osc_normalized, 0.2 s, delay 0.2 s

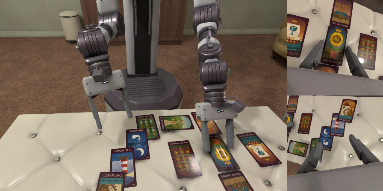R 596 -161 85, 58 21 -79, 34 -94 0, 82. L 675 143 11, 62 0 -78, 0 -100 0, 64. Camera 941 -122 440, -78 10 -61, 13 99 1

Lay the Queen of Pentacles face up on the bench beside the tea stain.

[-0.011, 0.051, 0.005, 0.000, -0.007, 0.193, -0.52, -0.053, -0.075, 0.107, -0.001, -0.002, -0.182, -0.23]
